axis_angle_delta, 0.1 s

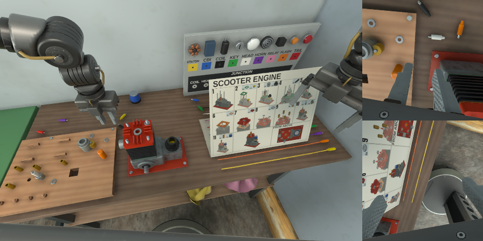R 428 -341 266, 0 0 -100, -76 -65 0, 110. L 474 275 139, 0 -1 -100, 8 -100 0, 30. Base. Camera 125 3 607, 61 3 -79, 5 -100 0

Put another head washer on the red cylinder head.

right position: 0.0 0.0 0.0; rotation: -0.44 -0.90 -0.03 0.1
left position: 0.3 3.5 -4.3; rotation: 0.06 -0.03 1.00 8.1
base: 0.0 0.0 0.0
